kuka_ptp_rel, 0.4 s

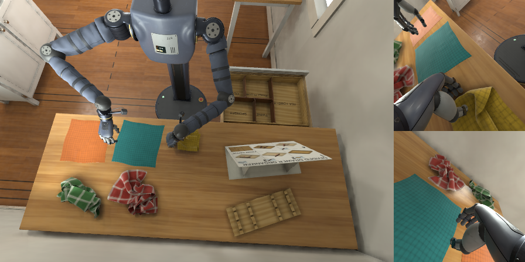R joints 84 61 -105 114 39 -57 76, 540 -267 217, 3 0 -100, 100 -6 3, 39, tips 15 20 125, 21 73 125, 4 74 125, -13 74 122, -28 76 109. L joints 49 21 -53 85 61 -90 -40, 521 81 172, 0 34 -94, -2 94 34, 31, tips 15 -24 124, 21 -70 126, 4 -70 125, -12 -70 122, -28 -72 109. Torso joints 744. Base. Camera 788 196 1202, -30 -1 -95, -7 100 1

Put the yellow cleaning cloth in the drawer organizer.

R: GRIP(38.0)
L: PTP_REL {A1 0.35, A2 -1.16, A3 -0.37, A4 -0.62, A5 -0.41, A6 0.01, A7 0.57}
L: GRIP(30.5)
L: SET_index({index_x 0.0, index_y 1.1, index_z 0.0})
